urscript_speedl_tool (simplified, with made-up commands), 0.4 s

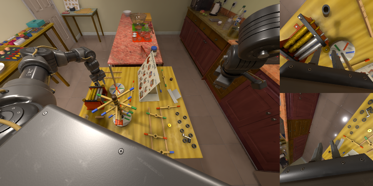R 392 338 304, 42 86 28, -60 49 -63, 26. L -338 623 553, 0 100 0, 75 0 66, 34. Base. Head 22 54. Camera 758, 0 81 59, 100 0 0

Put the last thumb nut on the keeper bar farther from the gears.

right: speedl(in_tool([0.000, 0.000, 0.000, 0.00, 0.00, 0.00]), a=5)
right: rq_move(195)
left: speedl(in_tool([0.001, 0.001, -0.019, 0.00, 0.00, 0.00]), a=5)
left: rq_move(175)
set_base([0.000, 0.000, 0.000])
set_head([0.00, 0.00])
